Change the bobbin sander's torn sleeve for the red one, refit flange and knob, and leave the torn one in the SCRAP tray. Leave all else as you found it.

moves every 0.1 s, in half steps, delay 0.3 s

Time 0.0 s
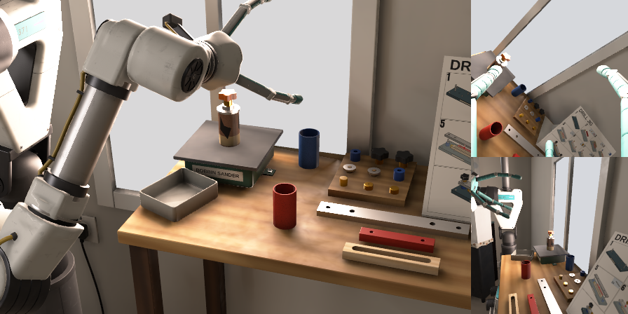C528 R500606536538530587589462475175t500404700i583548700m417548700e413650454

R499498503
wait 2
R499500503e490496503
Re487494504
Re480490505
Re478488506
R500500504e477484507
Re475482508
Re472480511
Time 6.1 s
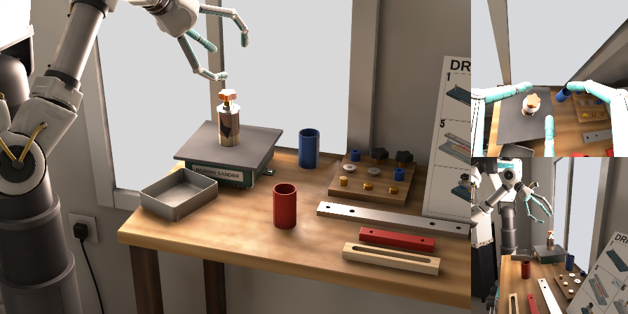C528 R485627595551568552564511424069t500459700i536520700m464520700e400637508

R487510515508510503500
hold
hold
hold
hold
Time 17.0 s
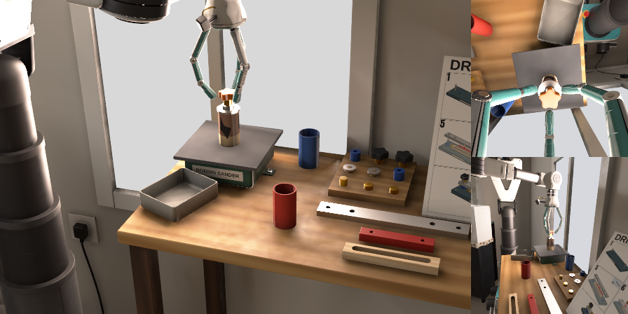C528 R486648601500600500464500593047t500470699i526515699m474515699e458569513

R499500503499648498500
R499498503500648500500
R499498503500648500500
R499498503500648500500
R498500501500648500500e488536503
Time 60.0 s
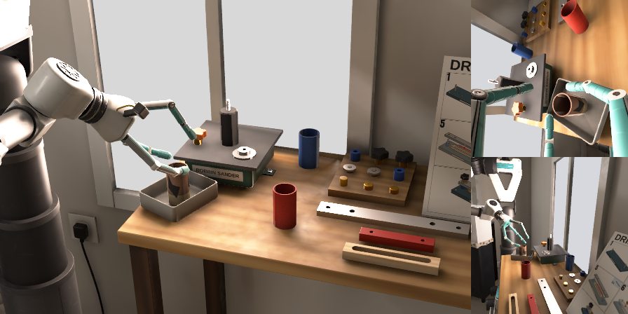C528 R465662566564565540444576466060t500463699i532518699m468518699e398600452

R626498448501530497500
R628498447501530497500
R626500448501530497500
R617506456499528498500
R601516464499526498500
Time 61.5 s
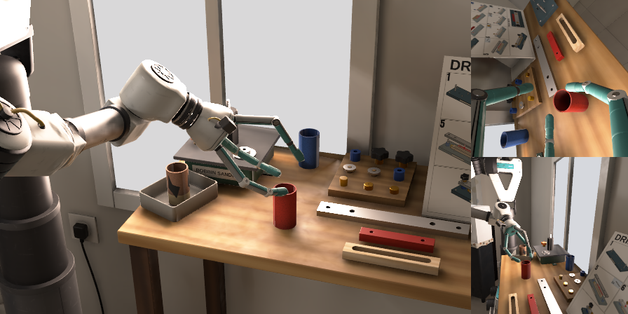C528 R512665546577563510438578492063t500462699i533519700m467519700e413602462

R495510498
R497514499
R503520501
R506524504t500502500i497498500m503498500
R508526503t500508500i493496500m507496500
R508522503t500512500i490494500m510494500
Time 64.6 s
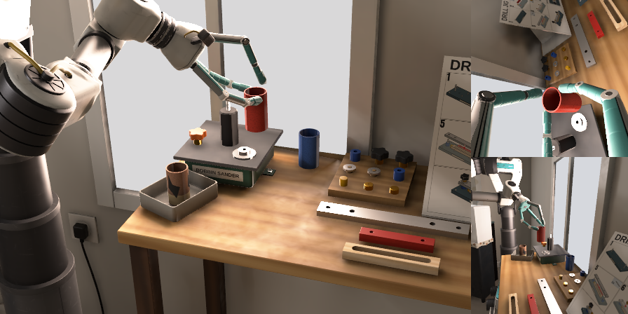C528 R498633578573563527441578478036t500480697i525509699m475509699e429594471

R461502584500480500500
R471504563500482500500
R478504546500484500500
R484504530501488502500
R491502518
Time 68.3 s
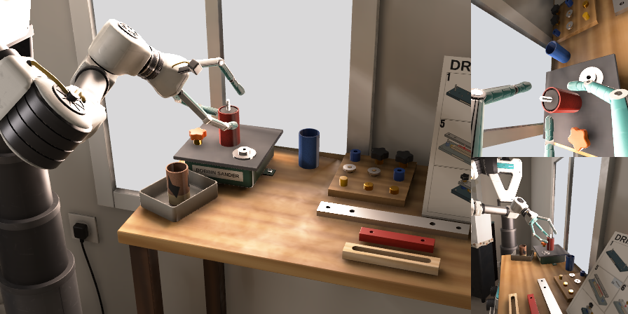C528 R486657601566563541446577467073t500458700i538522700m463522700e428607482

R499494503
R499488503
R499482503
R500476504496498502500
R502470504492496506500
R502468504487492511500
R504468500484488517500
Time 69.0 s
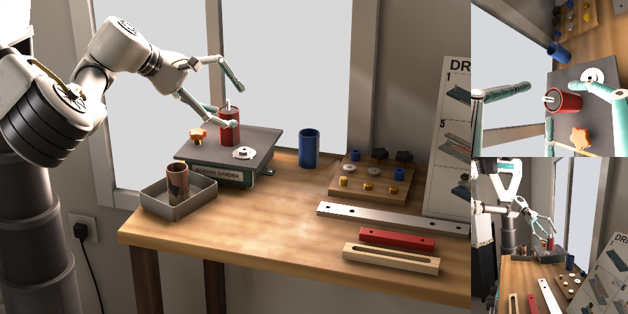C528 R486655601566563541446577467073t500458700i537522700m463522700e429606482

R507470496479484521500t500506500i495497500m505497500
R513474489476482523500t500511500i490494500m510494500
R517478485473480527500t500512500i489494500m510494500
R521480479471480527500t500513500i489494500m510494500
R524484473470480530500t500506500i494497500m505496500
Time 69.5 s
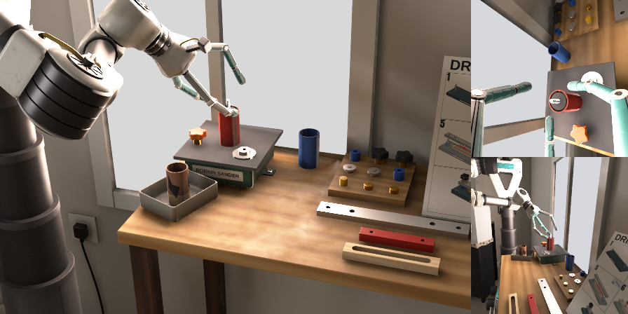C528 R487650600555574538442567454061t500464700i533519700m468519700e439592483

R525486470470478530500t500505499i494496499m507496499
R526492472470478530500t500503500i498499500m502499500
R524496475470478530500t500501500
R522502481470478530500t500504499i495497499m505497499
R519510484470480530500t500501500i498499500m502499500
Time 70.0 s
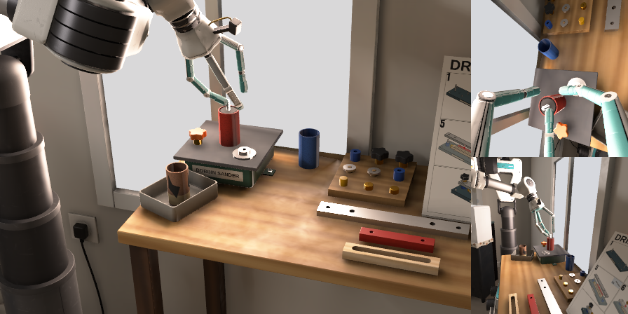C528 R490648593534590527439543433035t500477699i521512699m479512699e449570485

R516518488472480529500t500502500i498498500m502499500
R515528490473482527500t500506499i494496498m506496498
R512536492476482523500t500500501i500500501m500500501
R509544496479484521500t500498501i502501501m499501501
R505548497484488517500m497502501
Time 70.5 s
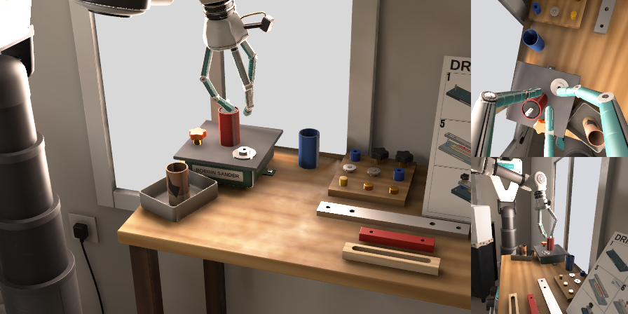C528 R493652589512599512444516419026t500481699i517509699m483510699e456558496

R503550501487492511500
R500546500
R498542501496498502500
R498536501
R499530503
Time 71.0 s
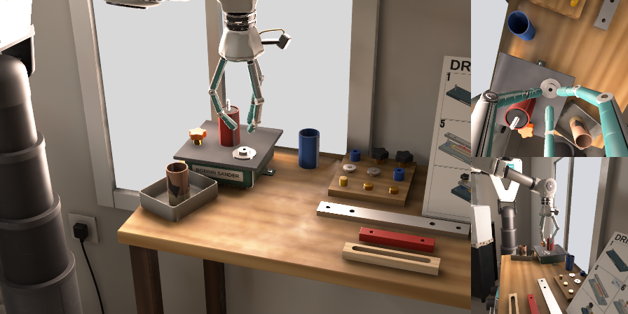C528 R494662587500600501450501413029t500479700i518510700m482511699e458561506

R499524503
R499516503
R498510501
hold
hold
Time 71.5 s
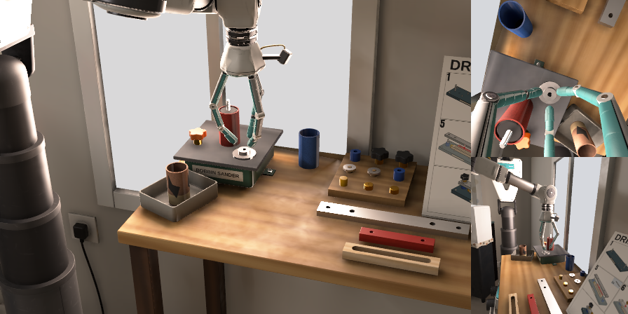C528 R494668587500600500451500413029t500479700i518510700m482511699e458565508

hold
R496510502
R496520502t500504500i497499500m502499500
R496528502t500506500i495498500m504498500
R496526502t500506500i495497500m504498500
R498518501t500506500i495497500m504498500
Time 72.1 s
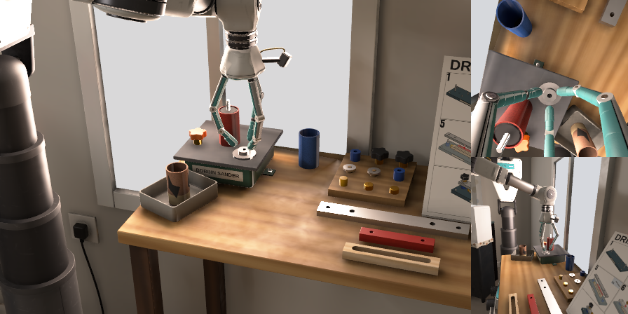C528 R494669587500600500451500413029t500479700i518510700m482511699e458566508

Rt500504499i497498499
R497506499498500501500t500509497i489494496m511493496
Rt500514495i482489493m518489493
Rt500515494i480489492m520487492
hold
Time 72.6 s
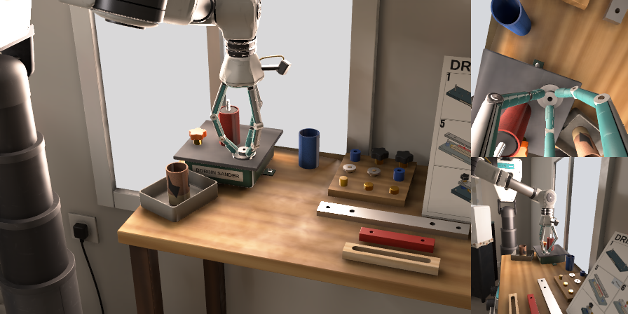C528 R494673587500600500451501413021t500485700i515509700m484510700e457568508

Rm519488492
R499504503
R499498503
R499486503
R499466503
R499442503i481491492
R499416503
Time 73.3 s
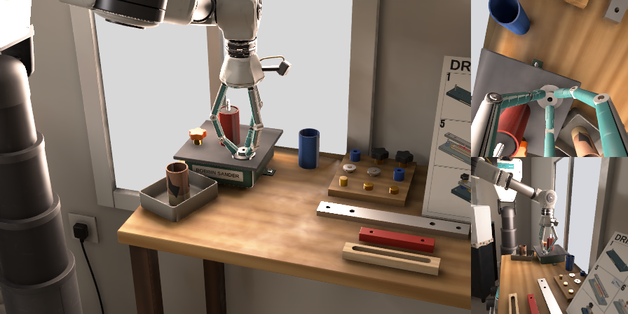C528 R493673587500600500451500413018t500486699i513508699m485510699e457568509

R498394501e505432482
R496384506
R491390513
R485416528
R476448543i480492493
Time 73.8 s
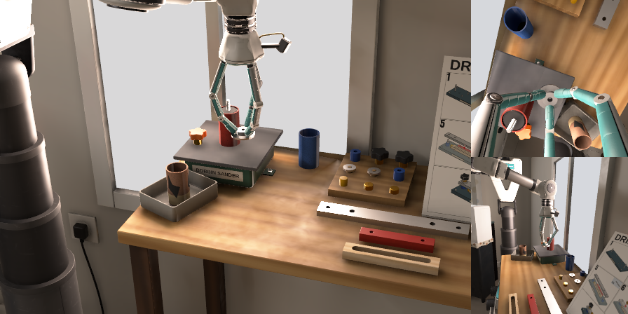C528 R494656587500600500451500413018t500486699i513508699m485510699e458558506

R470476557
R468496562
R470504557
R476508547
R482506531
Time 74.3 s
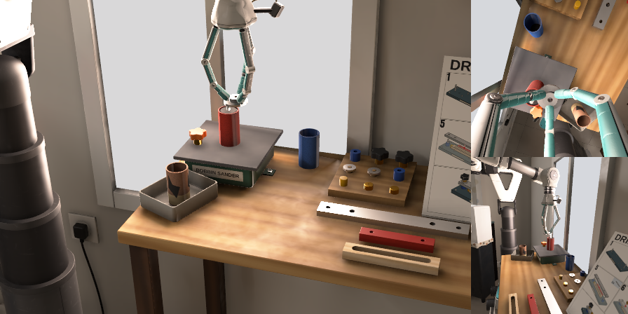C528 R489646594500600500451500413019t500487699i512509699m484509699e460553510

hold
R495500507
hold
hold
R500500504t500513496i482490493m521489492
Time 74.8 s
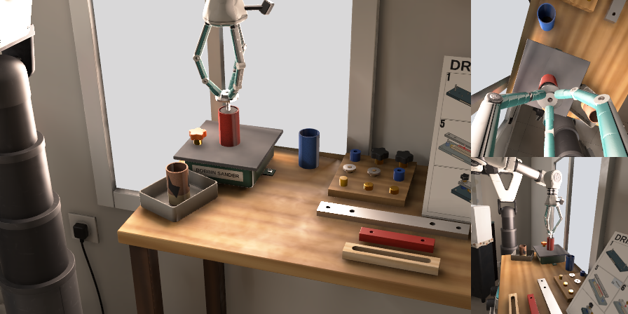C528 R486647601500600500451500413019t500487699i512509699m484509699e460554515

R503502505
R503504505
R502506504
R499508503
R499508503
R498508501
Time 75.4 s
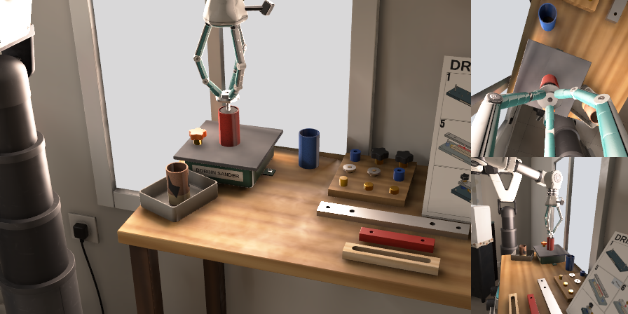C528 R486648601500600500451500413018t500487699i513509699m484510699e460554516

R498508501
hold
hold
Rt499512496i480491492
hold
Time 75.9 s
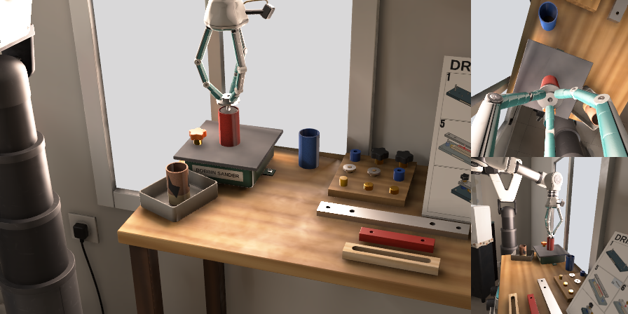C528 R486650601500600500451500413018t500487699i513509699m484510699e460556516

hold
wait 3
Rt499512496m522489491
hold
hold
R498508501
